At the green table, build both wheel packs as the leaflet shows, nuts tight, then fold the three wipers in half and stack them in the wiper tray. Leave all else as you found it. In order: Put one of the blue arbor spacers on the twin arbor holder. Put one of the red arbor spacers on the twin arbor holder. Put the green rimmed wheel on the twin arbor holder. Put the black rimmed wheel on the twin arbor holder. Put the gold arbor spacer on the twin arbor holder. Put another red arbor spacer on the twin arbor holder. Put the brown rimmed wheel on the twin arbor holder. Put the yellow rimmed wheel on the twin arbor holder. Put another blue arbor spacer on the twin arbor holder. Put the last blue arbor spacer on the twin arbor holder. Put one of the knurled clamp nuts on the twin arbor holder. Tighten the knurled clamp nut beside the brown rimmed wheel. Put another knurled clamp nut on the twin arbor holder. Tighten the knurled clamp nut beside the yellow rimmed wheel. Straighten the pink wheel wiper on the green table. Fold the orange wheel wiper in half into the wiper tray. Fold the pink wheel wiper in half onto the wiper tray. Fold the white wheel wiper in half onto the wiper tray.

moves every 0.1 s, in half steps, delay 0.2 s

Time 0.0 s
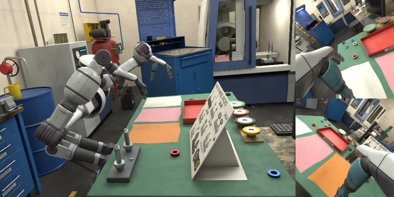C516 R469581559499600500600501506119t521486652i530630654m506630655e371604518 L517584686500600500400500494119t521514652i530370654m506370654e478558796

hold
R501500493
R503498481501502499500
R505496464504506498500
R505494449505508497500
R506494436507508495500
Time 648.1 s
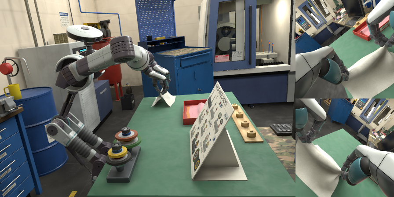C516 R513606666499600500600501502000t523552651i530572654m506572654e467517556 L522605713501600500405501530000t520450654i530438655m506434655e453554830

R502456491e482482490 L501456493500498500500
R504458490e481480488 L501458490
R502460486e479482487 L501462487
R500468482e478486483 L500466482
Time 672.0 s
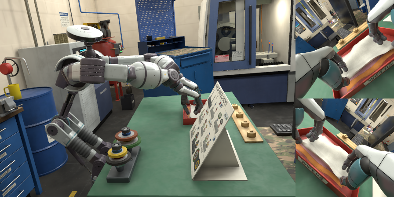C516 R553620584500600500600500503024t521536653i530580654m506580654e433536523 L561619633501600500404501528023t521464654i530421655m506420655e501559752

R494480500 L494480500t500501500i500499500m500499500
R493474502t500499500i500501500m500502500 L493472502
R493464502t500498500i500502500m500502500e488494495 L493464502t500503500i500496500m500497500
R492458500i500502500m500502500e488496495 L492460500t500501500i500499500m500499500
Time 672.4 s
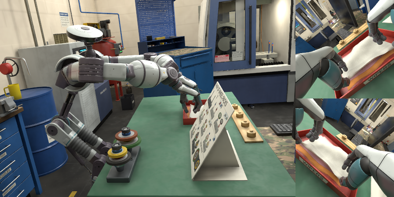C516 R551617584499600500600501503026t521535653i530581654m506581654e432535522 L559616633501600500404501528024t521464653i530420655m506419655e501558753

R492452500t500496500i500504500m500504500 L492452500t500504500i500496500m500497500
R490446502t500498500i500502500m500502500 L492446500t500501500i500499500m500499500e500466503
R490442502t500496500i500504500m500504500 L490442502t500504500i500496500m500496500e500464503
R490444502t500498500i500501500m500501500 L490442502t500501500i500499500m500499500e500466500
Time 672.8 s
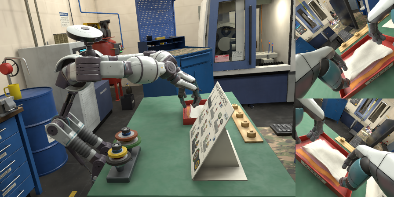C516 R550608584500600500600500503033t521532653i530584654m506585654e429533521 L558607633502600500404501528030t521467653i530416655m506416655e501554754

R492448500t500495500i500504500m500504500 L492448500t500504500i500496500m500496500e499470501
R493456502t500498500i500502500m500502500 L493454499t500501500i500499500m500500499
R496464502t500496500i500504500m500505500 L494466500t500504500i500497500m500497500
R497474500t500496500i500504500 L497476500t500506500i500495500m500495500
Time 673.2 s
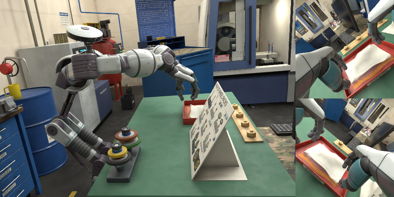C516 R548597585500600500600500503040t521528653i530588654m506588654e427530520 L556595634502600500404502528036t521470653i530413655m506413655e501547754

R500486500 L500486500
hold
R500500500 L500500500
Lm500499500
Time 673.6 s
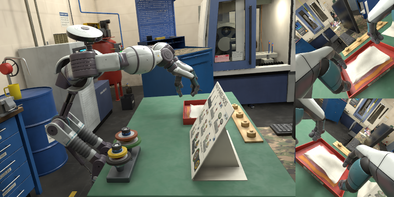C516 R547592585499600500600501503048t521524653i530592654m506592654e426528520 L555591634501600500404501529046t521475653i530408655m506409655e501544754

Rt501499500i500501500m500501500
R497498500 L497498503t501501500i500499500m500498500
R493496499i500501500m500502500 L493496505m500499500
R487492497t500497500i500503500m500503500 L489492509t500504500i500496500m500497500
R483490495t500498500i500502500m500502500 L487488512t500501500i500499500m500499500
